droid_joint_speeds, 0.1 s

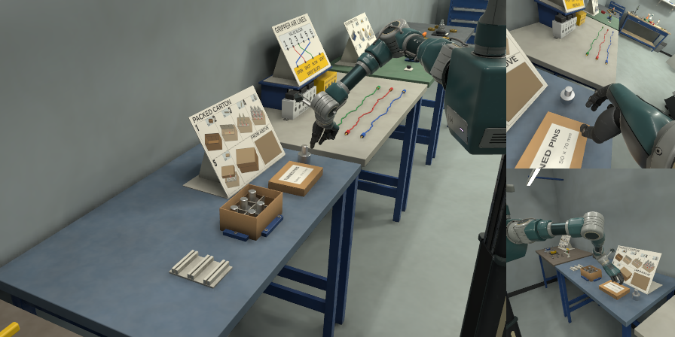R joints 108 82 -146 105 -130 81 -13, 365 -543 128, 25 -16 -96, -55 -84 0, 36, tips 15 21 124, 23 72 126, 6 72 125, -10 41 66, -22 39 59. Torso joints 886. Base. Camera 635 1235 878, -2 -90 -43, -100 2 0

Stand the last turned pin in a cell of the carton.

[-0.19, -0.04, 0.09, -0.80, 0.14, -0.55, -0.54, 0.63, 0.000, 0.000, 0.000, 0.000, 0.000, 0.000, 0.000, 0.000, 0.000, 0.000, 0.000, 0.000, 0.000, 0.000, 0.000, 0.000, 0.000, 0.000, 0.00]
